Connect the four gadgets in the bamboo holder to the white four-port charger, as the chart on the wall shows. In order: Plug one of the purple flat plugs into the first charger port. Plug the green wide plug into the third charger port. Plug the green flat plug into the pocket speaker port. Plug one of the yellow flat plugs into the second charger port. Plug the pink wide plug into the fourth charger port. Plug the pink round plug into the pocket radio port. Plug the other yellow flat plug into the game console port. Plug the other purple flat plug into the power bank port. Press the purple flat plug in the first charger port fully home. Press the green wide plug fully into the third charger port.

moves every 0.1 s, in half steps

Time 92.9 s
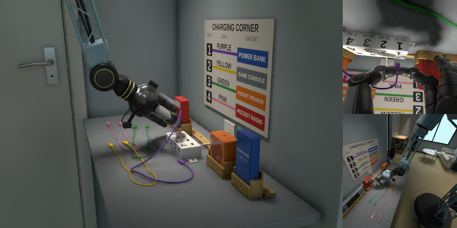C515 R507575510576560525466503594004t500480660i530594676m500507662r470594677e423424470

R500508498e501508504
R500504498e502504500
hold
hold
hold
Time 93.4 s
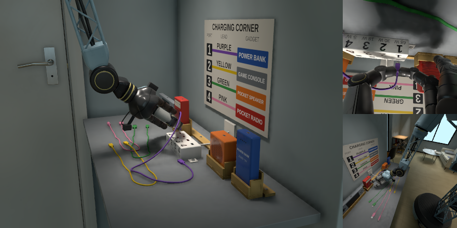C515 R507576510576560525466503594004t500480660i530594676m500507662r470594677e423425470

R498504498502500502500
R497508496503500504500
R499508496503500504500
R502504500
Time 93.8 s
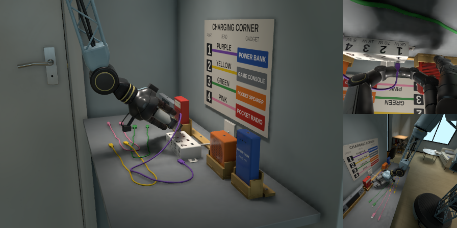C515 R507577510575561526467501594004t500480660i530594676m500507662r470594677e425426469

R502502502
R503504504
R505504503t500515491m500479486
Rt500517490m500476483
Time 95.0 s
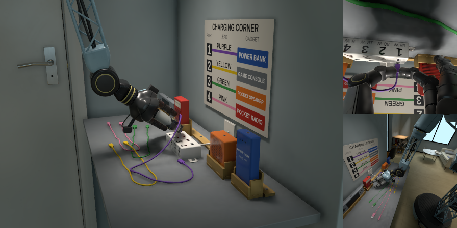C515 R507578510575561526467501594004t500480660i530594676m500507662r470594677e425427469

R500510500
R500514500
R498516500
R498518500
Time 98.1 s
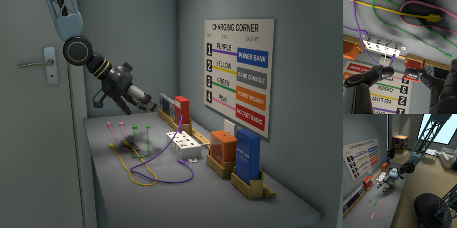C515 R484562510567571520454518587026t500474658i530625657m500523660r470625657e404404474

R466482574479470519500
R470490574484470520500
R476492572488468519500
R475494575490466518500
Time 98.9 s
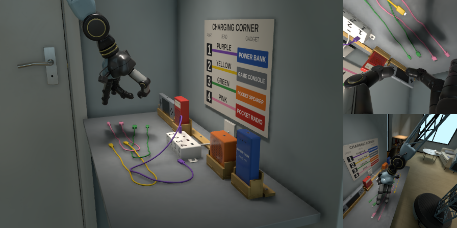C515 R472559539537588529417517553026t500474658i530625657m500524660r470625657e396402477

R480508563499462516500e544520485
R478518564501462516500e551530488
R480536553503462514500
R488550541505462513500
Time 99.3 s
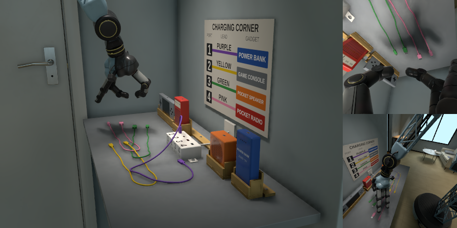C515 R468562552519591536405508530026t500474658i530625657m500524660r470625657e404408476

R493564526506462511500e586564472
R497568515508462511500e593572465
R499572506510462510500e597578455
R504572499512464508500e594578450
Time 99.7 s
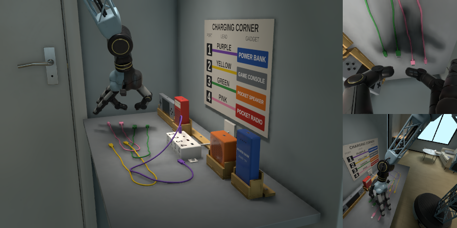C515 R466575556503591542400501504026t500474658i530625657m500524660r470625657e420421471

R504564497511474504500e574570460
R502550498511486502500e553552469
R500528498e530530479
Re516514489
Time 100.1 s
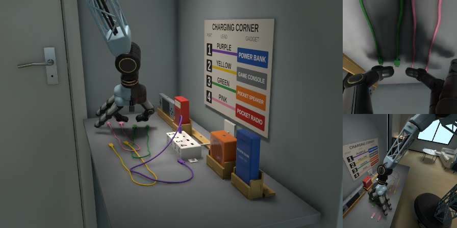C515 R466585556495588547400499491026t500474658i530625657m500524660r470625657e431432466

hold
R500500498500500500500
R500500498
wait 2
R502508500
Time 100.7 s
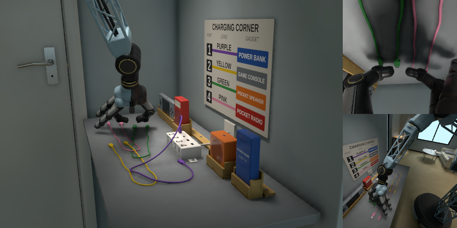C515 R466586556495588547400499492026t500474658i530625657m500524660r470625657e431432465

R506518501
R508524500
R508522500
R504520499
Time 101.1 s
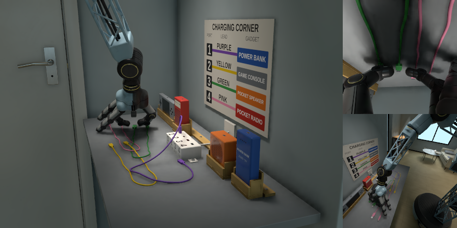C515 R468589556495588547400499492026t500474658i530625657m500524660r470625657e432436466

R500520498
R500520498i500499501
R498518498t500502500m500498500
R498520498t500505501m500495500
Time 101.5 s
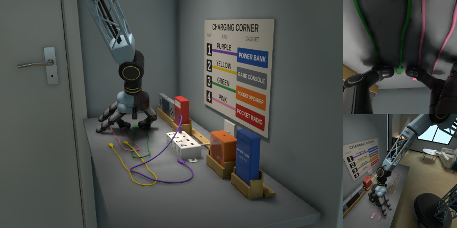C515 R468591556495588547400498492025t500475657i530628654m500523660r470625657e432438466

Rt500504501m500495500
Rt500504501m500495500
Rt500503501m500494500
Rt500503501m500495500
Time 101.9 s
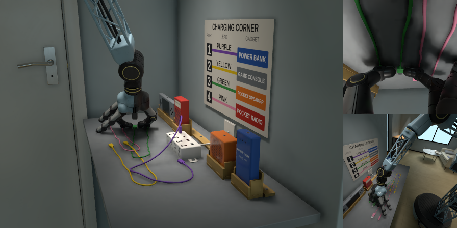C515 R469591556495588546400499492016t500478657i530629653m500518660r470625657e432438467

Rt500504501m500494500
Rt500504500m500494499
Rt500499500m500499499
Rt500501499i500494505m500497498r500498502
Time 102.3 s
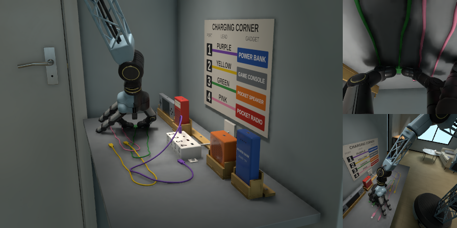C515 R469591556495588546400499493011t500479658i530629653m500514661r470625657e432438467

R494518499t500502499i500491508m500495497r500493506
Rt500503499i500492507
Rt500504499i500493507r500492506
Rm500495498r500492506
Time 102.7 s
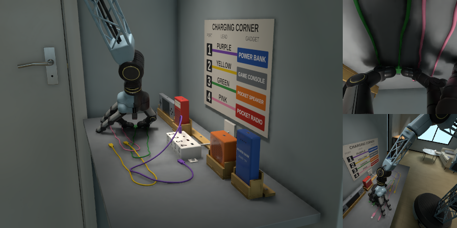C515 R469591556495588546400498492010t500479657i530629653m500513660r470617664e432438467

Rr500492506
Ri500491508r500492505
R494512499i500490509
R494500499502498498500r500498501
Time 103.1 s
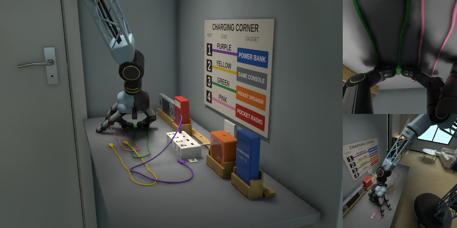C515 R468591556494589546400498492010t500479657i530627655m500512660r470608669e432438467

R496492501i500493507r500502499
R498484500t500505498i500493506m500494497
R500478500t500505498i500492507m500493496r500500499
R500474500t500506498i500493506m500492496r500498501
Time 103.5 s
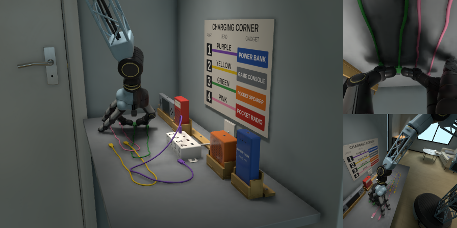C515 R468588556495588547400498492009t500480658i530617664m500512660r470609669e431435466

R500478500i500496503m500491495r500497502
Ri500495503m500492496r500494504
Rt500505498i500495504m500493497r500492505
Ri500493505r500492504
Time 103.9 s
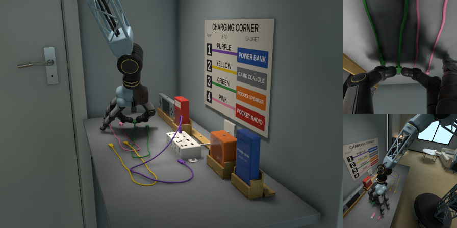C515 R468586556495588547400499491009t500480658i530612667m500513660r470603673e431433466

Rt500505497i500492505r500494503
R500498500500498498500i500495503r500495502
R500488500502486491500r500495502
R498474498503476483500i500496502
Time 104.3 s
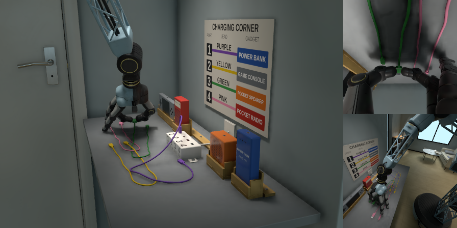C515 R468584556496588547401503486009t500480658i530606671m500513661r470596675e431432465

R499464496503470477500m500492496
R499460496505470473500t500506497m500491495
R502458491502470471500t500507496i500496502m500489494e499460478
R503456485502472471500i500496502m500488493e494454479
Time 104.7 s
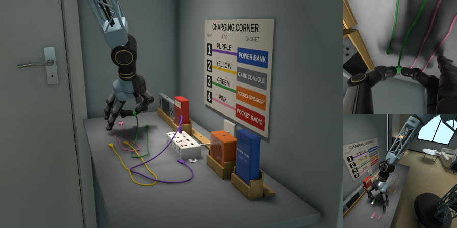C515 R468576554503587549409522466009t500480658i530601674m500513661r470595676e432426460

R508454478500474469500t500508495m500487492
R510460467497476468500t500509495i500497501m500486492
R514466458495478466500
R517472452495480466500i500498501
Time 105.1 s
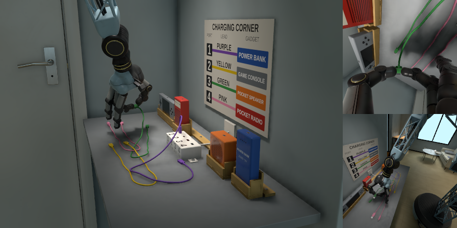C515 R471569548514586548423540451009t500480659i530597675m500513661r470595676e431416454

R518480447493482467500i500497501
R521484443491484465500e509474463
R518488441487484466500e505476473
R520490437485484466500e496476482
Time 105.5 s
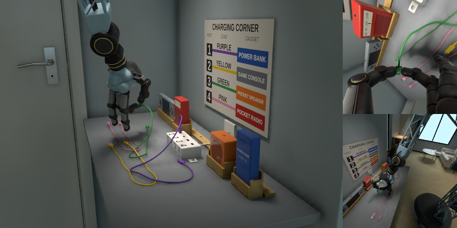C515 R475565536529584545441553440009t500480659i530594677m500513661r470595676e433411447

R518492439485484466500e487476495
R518492439484486464500
R518490439483486465500
R520490439481486467500
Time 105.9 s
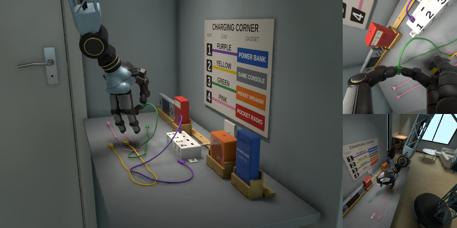C515 R479564524544580540461557428009t500480659i530594676m500513661r470595676e431406446

R518492441479486468500
R521492443479486468500
R519494443477486468500
R521494445477486468500
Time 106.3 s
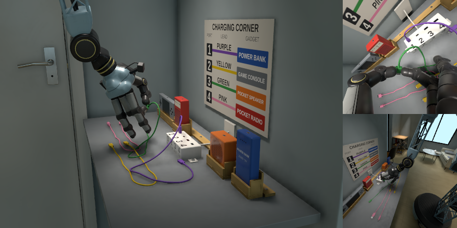C515 R483562512557575534482552417009t500480659i530594676m500513661r470595676e426403450

R522494447477486470500
R522496447476486470500
R520496449476486470500
R520496449476486470500
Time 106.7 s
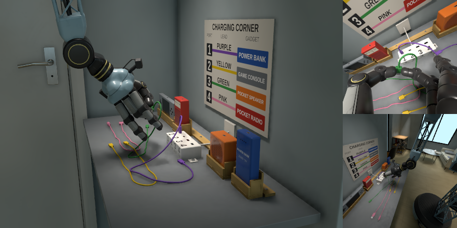C515 R487561502568567530501540408009t500480659i530594676m500513661r470595676e422403455

R522496450476488470500
R526500450474488471500
R530502457474486471500
R537506460476486470500
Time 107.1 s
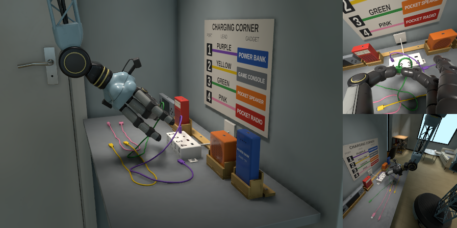C515 R493561493578557526517521404009t500480659i530594676m500513661r470595676e419407461

R546512466477486468500
R554522475479486468500
R564530493484486471500e511584545
R566536505491486475500e512586540
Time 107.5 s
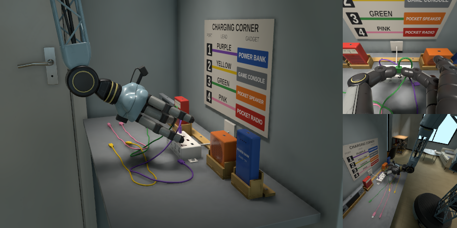C515 R505565489585544528529504404009t500480659i530594676m500513661r470595676e421419469

R558530515497488484500e515568523
R546522513501494494500
R528508507502498500500
hold
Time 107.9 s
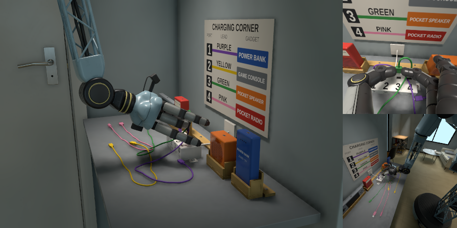C515 R513569491586540531534502406009t500480659i530594676m500513661r470595676e424429471

Rt500508496m500489494r500499501
Rt500505497m500492496
hold
hold
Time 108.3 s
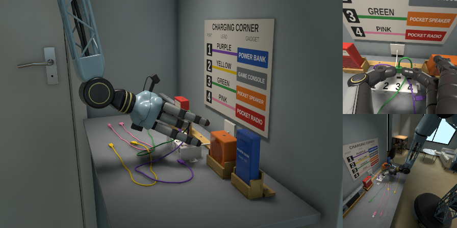C515 R513569491586541532534502406009t500480659i530594676m500513661r470594677e424429471

hold
R500500500
R500504500
R502510500498502500500
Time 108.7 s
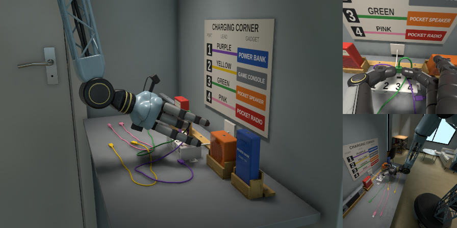C515 R513569491586541531533502406009t500480659i530594676m500513661r470594677e424429471

R502516502
R504516501498504498500
R504516499
R502518500498502500500
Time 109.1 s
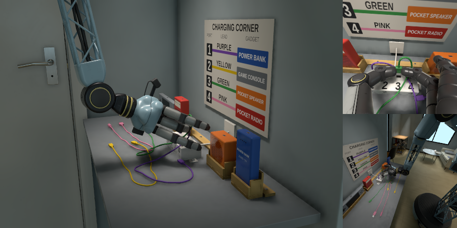C515 R514573491587541529532501405009t500480659i530594676m500513661r470594677e424432473

R500518500
R500514500
hold
hold
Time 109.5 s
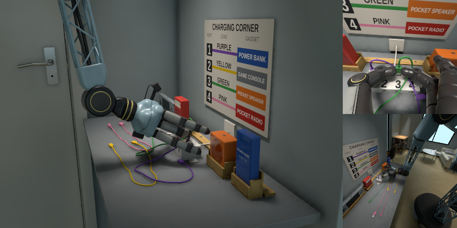C515 R514575491586541529531501405009t500480659i530594676m500513661r470594677e424435473

hold
R500500500
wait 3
R500500498500500498500
R500500498498502498500
R500500498
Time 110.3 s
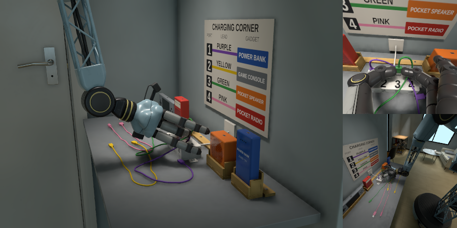C515 R514575491587541528531499405009t500480659i530594676m500513661r470594677e424435474

hold
hold
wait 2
R500500500
R500502500502500500500
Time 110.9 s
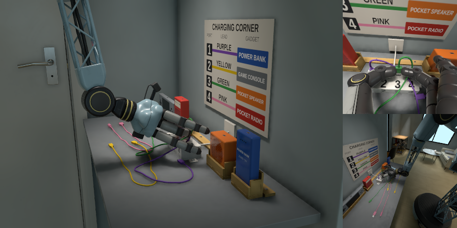C515 R514575491587541528530499405009t500480659i530594676m500513661r470594677e424435474

R500504500
R502504500
R502504500
R502504500
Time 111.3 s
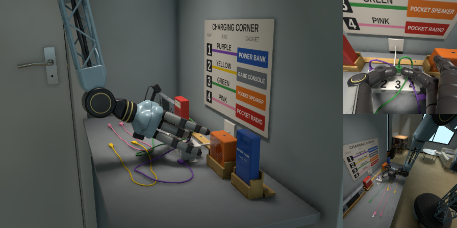C515 R514576491587541528530500405009t500480659i530594676m500513661r470594677e424436474

R500506498
R500506498
R498508498t500506497
hold
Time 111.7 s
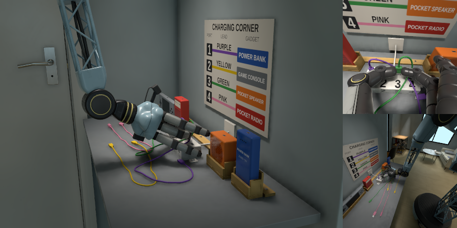C515 R514577491587541528530500405009t500480658i530594676m500513661r470594677e424437474

R498506498t500507497i500501500m500490495r500501499
Rt500507496m500489494
Rt500508496m500488493
R500504500t500509495m500486492
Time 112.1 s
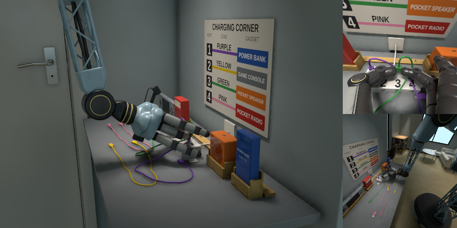C515 R514577491587540528530500405009t500480658i530595677m500513661r470595676e424437474

Rt500510495m500485492
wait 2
Rt500515492i500502499m500478486r500502499
Rt500519488m500471479
R498504498t500520488i500501499r500501500
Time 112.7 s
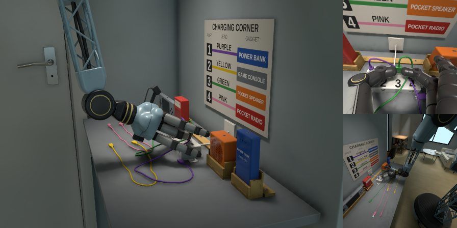C515 R514577491587541528530500405009t500481659i530595676m500513661r470596675e424437474

Rt500520487m500470478r500499501
hold
Ri500499500
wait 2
R500506498
R500510498
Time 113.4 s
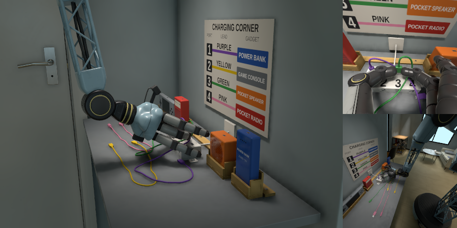C515 R514577491587540528531500405009t500481659i530594676m500513661r470595676e424437474

R500512498
R500512498
R498514498
R500516498
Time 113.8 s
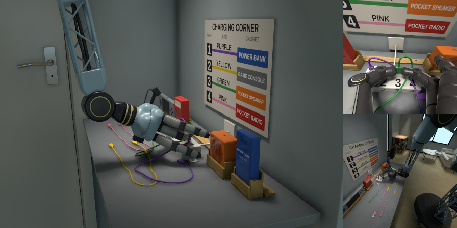C515 R514578491587540528531500405009t500481659i530594676m500513661r470595676e425438475

R500518498
R500520498
hold
hold
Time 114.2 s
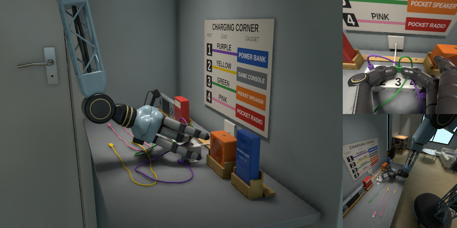C515 R514579491587540528530501405009t500481659i530594676m500513661r470595676e425440475

hold
R500506500t500518488i500503499m500473481r500502499
R500502500t500513493i500515493m500483490r500514492
R500500500t500502497i500519490m500500497r500517491
Rt500495499i500526483m500509499r500522487
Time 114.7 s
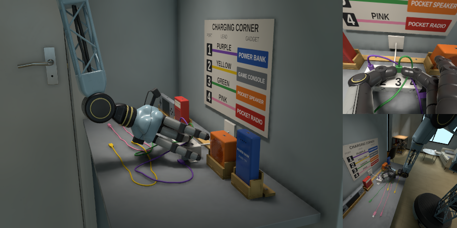C515 R514579491587541528531500405009t500481659i530597675m500514661r470605671e425439475

Rt500491499i500529480m500512499r500518487
Ri500529479m500512500r500513490
Rt500495500i500528479m500510500r500508493
Rm500507500
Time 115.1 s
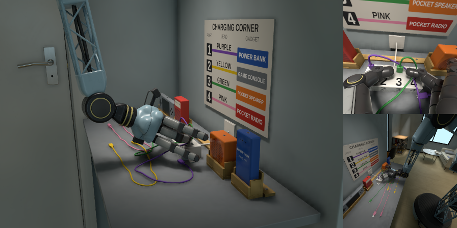C515 R514579491587541528531499405028t500474658i530624657m500525659r470623658e425439475

Ri500502498
R498500500i500496503m500502501
R487498497m500500501
R472494492i500501499m500499501
